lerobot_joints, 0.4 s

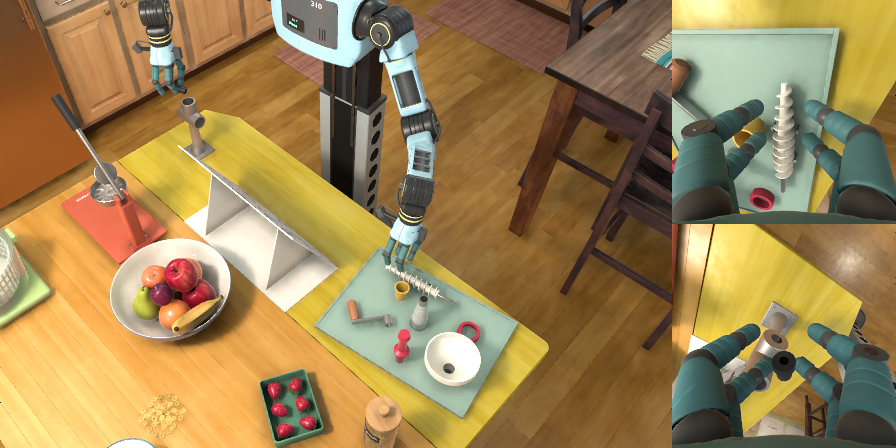R joints 64 78 -63 123 -92 85 20, 408 -280 206, 9 13 -99, -91 -39 -13, 42, tips 19 -29 131, 19 29 131, -19 17 130, -19 -17 130. L joints 9 32 28 87 -151 98 156, 436 540 69, 21 1 -98, -98 -4 -21, 36, tips 19 26 131, 19 -26 131, -19 -26 131, -19 27 131. Torso joints 856. Base. Camera 1296 966 1360, -51 -37 -77, -60 80 1
{"right_j1.pos": 63.5, "right_j2.pos": 78.3, "right_j3.pos": -62.8, "right_j4.pos": 123.4, "right_j5.pos": -91.7, "right_j6.pos": 84.9, "right_j7.pos": 20.0, "right_grip.pos": 38, "right_thumb_x.pos": 18.8, "right_thumb_y.pos": -29.1, "right_thumb_z.pos": 131.1, "right_index_x.pos": 18.6, "right_index_y.pos": 29.3, "right_index_z.pos": 131.5, "right_middle_x.pos": -18.6, "right_middle_y.pos": 16.9, "right_middle_z.pos": 130.1, "right_ring_x.pos": -18.6, "right_ring_y.pos": -17.1, "right_ring_z.pos": 130.1, "left_j1.pos": 8.7, "left_j2.pos": 31.8, "left_j3.pos": 28.0, "left_j4.pos": 86.6, "left_j5.pos": -150.7, "left_j6.pos": 97.5, "left_j7.pos": 156.3, "left_grip.pos": 32, "left_thumb_x.pos": 18.6, "left_thumb_y.pos": 25.8, "left_thumb_z.pos": 131.4, "left_index_x.pos": 18.6, "left_index_y.pos": -26.2, "left_index_z.pos": 130.9, "left_middle_x.pos": -18.6, "left_middle_y.pos": -25.7, "left_middle_z.pos": 130.9, "left_ring_x.pos": -18.6, "left_ring_y.pos": 26.6, "left_ring_z.pos": 131.1, "t1.pos": 855.7, "forward.pos": 0.0, "left.pos": 0.0, "turn_left.pos": 0.0}

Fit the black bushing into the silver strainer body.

{"right_j1.pos": 56.5, "right_j2.pos": 83.2, "right_j3.pos": -66.1, "right_j4.pos": 121.1, "right_j5.pos": -94.7, "right_j6.pos": 73.8, "right_j7.pos": 38.5, "right_grip.pos": 38, "right_thumb_x.pos": 18.8, "right_thumb_y.pos": -29.1, "right_thumb_z.pos": 131.1, "right_index_x.pos": 18.6, "right_index_y.pos": 29.4, "right_index_z.pos": 131.4, "right_middle_x.pos": -18.6, "right_middle_y.pos": -1.1, "right_middle_z.pos": 122.2, "right_ring_x.pos": -18.6, "right_ring_y.pos": 0.8, "right_ring_z.pos": 122.2, "left_j1.pos": 8.7, "left_j2.pos": 31.8, "left_j3.pos": 28.0, "left_j4.pos": 86.5, "left_j5.pos": -150.7, "left_j6.pos": 97.5, "left_j7.pos": 156.3, "left_grip.pos": 32, "left_thumb_x.pos": 18.6, "left_thumb_y.pos": 25.6, "left_thumb_z.pos": 131.4, "left_index_x.pos": 18.6, "left_index_y.pos": -26.4, "left_index_z.pos": 130.9, "left_middle_x.pos": -18.6, "left_middle_y.pos": -26.5, "left_middle_z.pos": 131.2, "left_ring_x.pos": -18.6, "left_ring_y.pos": 26.7, "left_ring_z.pos": 131.1, "t1.pos": 855.7, "forward.pos": -0.1, "left.pos": -0.1, "turn_left.pos": 0.0}
